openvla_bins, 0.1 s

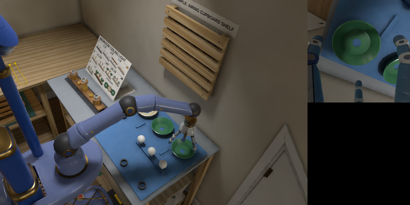R 173 216 1359, -9 71 69, -61 -59 53, 142, tips 0 -82 147, 71 41 147, -71 41 147. Base. Camera 1200, 8 -71 -70

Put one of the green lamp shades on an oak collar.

129 130 129 128 128 128 255 128 128 128 128 128 128 128 128 128 128 128 128
